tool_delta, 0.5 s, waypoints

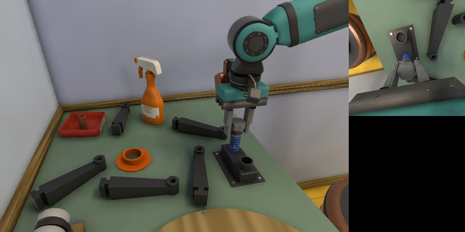R 157 324 488, 0 100 0, -98 0 -20, 39. Camera 424, 0 50 86, 100 1 0

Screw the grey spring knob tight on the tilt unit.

R500500500500500645490
